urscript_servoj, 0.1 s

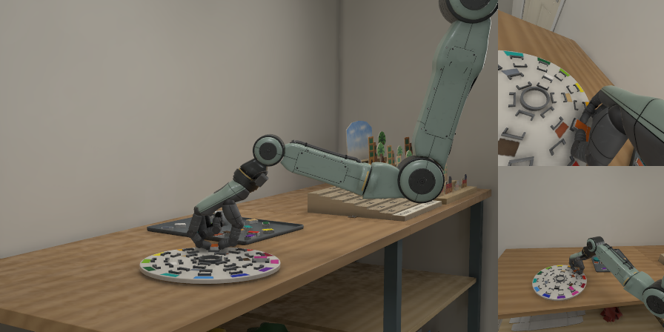R joints -30 9 98 1 -70 -2, 558 295 15, 1 0 -100, 86 52 1, 5, tips 22 39 128, 24 72 131, 8 54 76, -14 51 67. Torso joints 681. Base. Camera -444 1566 364, 58 -81 -10, -82 -58 0
servoj([-0.5159, 0.1537, 1.7174, 0.0103, -1.2169, -0.0313])
rq_move(244)
set_thumb([0.022, 0.039, 0.128])
set_index([0.024, 0.072, 0.131])
set_middle([0.008, 0.054, 0.076])
set_ring([-0.014, 0.051, 0.067])
set_torso([0.681])
set_base([0.000, 0.000, 0.0000])

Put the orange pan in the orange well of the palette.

servoj([-0.5161, 0.1517, 1.7161, 0.0097, -1.2157, -0.0316])
rq_move(243)
set_thumb([0.022, 0.038, 0.128])
set_index([0.024, 0.073, 0.131])
set_middle([0.008, 0.052, 0.076])
set_ring([-0.014, 0.050, 0.068])
set_base([0.000, 0.000, -0.0005])
